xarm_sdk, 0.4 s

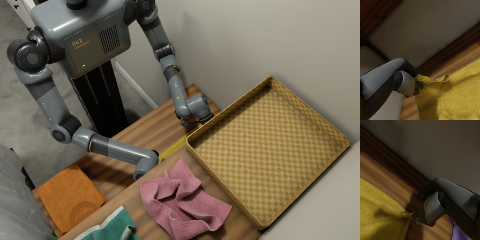R 668 -104 854, 6 1 -100, 100 0 6, 45, tips 17 16 123, 26 78 125, 6 78 125, -15 78 121. L 618 194 898, 27 1 -96, -96 -4 -27, 0, tips 16 -47 120, 24 -58 125, 6 -57 124, -13 -51 121. Base. Camera 875 -259 2010, -37 33 -87, 64 77 2
right.set_servo_cartesian([668.1, -103.8, 854.3, 176.7, -0.4, 90.0])
right.set_gripper_position(402)
right.move_thumb(16.9, 15.8, 123.4)
right.move_index(26.3, 77.5, 124.7)
right.move_middle(5.6, 78.0, 124.7)
right.move_ring(-15.4, 78.0, 121.3)
left.set_servo_cartesian([617.6, 194.4, 898.5, -164.2, -0.1, -87.7])
left.set_gripper_position(0)
left.move_thumb(15.9, -47.3, 120.3)
left.move_index(24.5, -57.7, 124.7)
left.move_middle(5.6, -57.1, 124.0)
left.move_ring(-12.9, -51.2, 121.1)
base.move(0.0, 0.0, 0.0)

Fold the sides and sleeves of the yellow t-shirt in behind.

right.set_servo_cartesian([668.0, -103.8, 854.4, 176.7, -0.4, 90.0])
right.move_thumb(16.8, 15.8, 123.4)
right.move_index(26.5, 78.0, 124.7)
right.move_middle(5.6, 78.2, 124.7)
right.move_ring(-15.6, 78.2, 121.3)
left.set_servo_cartesian([591.5, 192.9, 891.1, -161.4, -0.2, -83.4])
left.move_thumb(21.9, -75.0, 104.1)
left.move_index(22.5, -35.8, 114.4)
left.move_middle(5.6, -46.2, 118.7)
left.move_ring(-13.0, -51.1, 121.1)
